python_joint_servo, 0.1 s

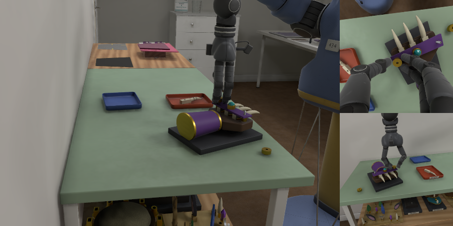R joints 122 21 -113 107 -71 25 114, 716 -25 923, 0 0 -100, 51 86 -1, 23, tips 0 -24 177, 15 21 179, -15 22 178. Torso joints 513. Camera 1366 749 1225, -49 -80 -34, -86 51 3
arm.servo_j([2.121, 0.369, -1.979, 1.859, -1.244, 0.433, 1.985])
arm.gripper.move(0.023)
arm.move_thumb(0.000, -0.024, 0.177)
arm.move_index(0.015, 0.021, 0.179)
arm.move_middle(-0.015, 0.022, 0.178)
torso.move(0.513)

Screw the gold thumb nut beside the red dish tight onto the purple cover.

arm.servo_j([2.150, 0.358, -2.021, 1.863, -1.201, 0.449, 1.563])
arm.gripper.move(0.024)
arm.move_index(0.015, 0.022, 0.178)
arm.move_middle(-0.015, 0.023, 0.178)
